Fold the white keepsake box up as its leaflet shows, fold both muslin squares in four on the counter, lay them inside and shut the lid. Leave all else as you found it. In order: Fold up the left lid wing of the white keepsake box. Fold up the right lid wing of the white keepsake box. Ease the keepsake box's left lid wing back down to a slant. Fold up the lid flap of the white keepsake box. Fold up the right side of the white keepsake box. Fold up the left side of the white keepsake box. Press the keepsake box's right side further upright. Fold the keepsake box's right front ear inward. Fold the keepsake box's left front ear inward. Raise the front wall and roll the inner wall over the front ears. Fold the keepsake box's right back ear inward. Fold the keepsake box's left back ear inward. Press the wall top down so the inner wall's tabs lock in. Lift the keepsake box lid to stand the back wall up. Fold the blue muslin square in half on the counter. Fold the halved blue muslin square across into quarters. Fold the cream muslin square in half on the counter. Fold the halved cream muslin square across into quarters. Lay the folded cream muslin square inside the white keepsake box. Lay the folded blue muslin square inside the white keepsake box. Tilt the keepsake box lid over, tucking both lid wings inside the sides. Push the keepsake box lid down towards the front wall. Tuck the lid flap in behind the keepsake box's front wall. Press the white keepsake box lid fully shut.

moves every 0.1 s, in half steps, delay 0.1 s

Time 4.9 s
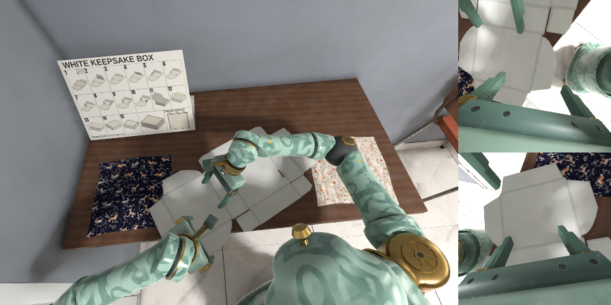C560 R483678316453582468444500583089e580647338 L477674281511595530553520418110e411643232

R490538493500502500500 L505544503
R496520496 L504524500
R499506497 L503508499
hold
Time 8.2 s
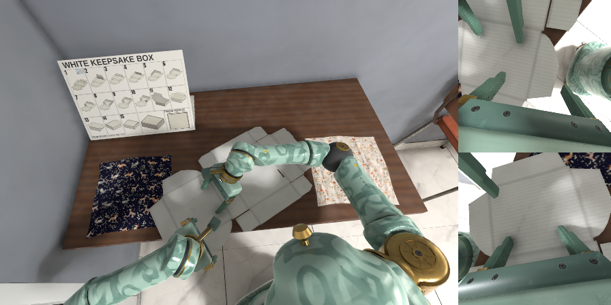C560 R481688315451582469446500584089e579654336 L478682282511595531553521418110e411648231

hold
R501512498
hold
hold
R501510498
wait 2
L498504504496500498500
L499512506494500495500
L498514508492500494500
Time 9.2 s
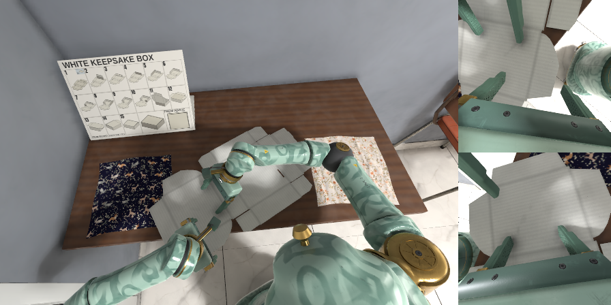C560 R481688315451582469446500584089e579654336 L478682282511595530553520417110e411649231

L496514507493500496500
L499514506495500497500
L500516504496500496500
L498516504
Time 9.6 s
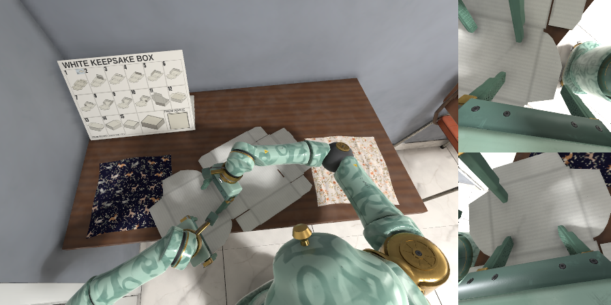C560 R481688315451582469446500584089e579654336 L478685284514596525553514417110e412651231

L497514501
L500508500
hold
L500500500
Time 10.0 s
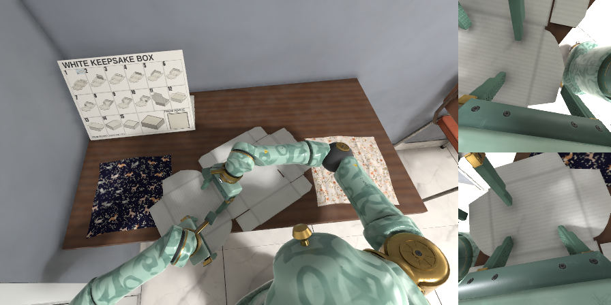C560 R481688315451582469446500584089e579654336 L478688284516596524554512416110e412652230

R501512498 L500500500
hold
L499500502
L498500504
L497500505
L497498505
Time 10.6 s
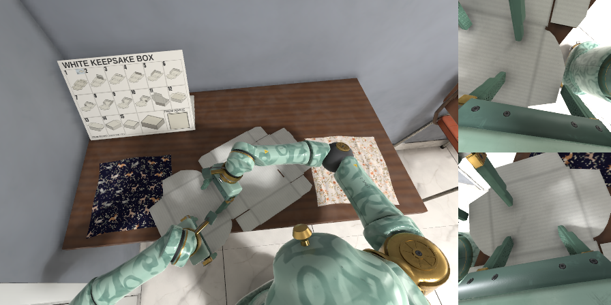C560 R481688315451582469446500584089e579654336 L477689285516596524554512416110e412652230

hold
L496500503
L496500504
L500500500
